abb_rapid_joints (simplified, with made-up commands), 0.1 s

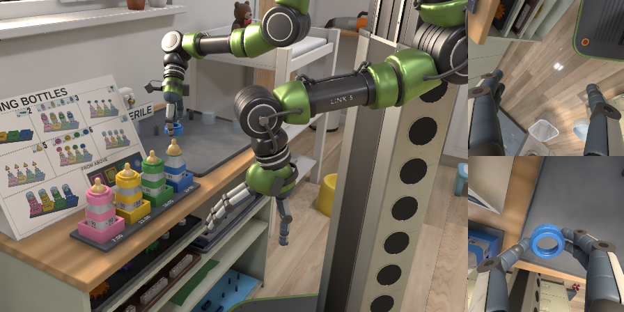R joints 37 -4 84 36 -96 65, 369 -360 107, 0 -1 -100, -25 -97 1, 45, tips 0 -31 145, 12 31 146, -12 32 147. L joints 0 -29 107 0 -100 0, 258 219 119, 30 0 -95, -95 0 -30, 126, tips 0 75 145, 12 -74 147, -12 -74 147. Torso joints 784. Base. Camera 429 911 592, -18 -89 -41, -98 17 5
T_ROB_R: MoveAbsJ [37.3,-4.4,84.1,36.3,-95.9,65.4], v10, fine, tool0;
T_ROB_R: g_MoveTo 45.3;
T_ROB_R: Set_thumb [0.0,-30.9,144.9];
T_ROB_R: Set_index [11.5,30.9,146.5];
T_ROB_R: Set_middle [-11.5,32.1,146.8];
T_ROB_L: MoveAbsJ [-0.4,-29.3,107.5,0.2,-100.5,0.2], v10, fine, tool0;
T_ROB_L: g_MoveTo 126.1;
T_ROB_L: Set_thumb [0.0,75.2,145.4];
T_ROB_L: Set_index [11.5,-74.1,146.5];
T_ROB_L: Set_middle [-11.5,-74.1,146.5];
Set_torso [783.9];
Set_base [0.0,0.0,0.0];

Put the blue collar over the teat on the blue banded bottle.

T_ROB_R: MoveAbsJ [29.5,-7.2,91.0,36.2,-101.5,64.9], v400, fine, tool0;
T_ROB_R: g_MoveTo 30.8;
T_ROB_R: Set_thumb [0.0,-18.0,141.9];
T_ROB_R: Set_index [11.5,20.0,144.4];
T_ROB_R: Set_middle [-11.5,20.3,144.8];
T_ROB_L: MoveAbsJ [-0.3,-29.3,107.5,0.2,-100.5,0.1], v10, fine, tool0;
Set_base [-0.1,0.0,0.0];
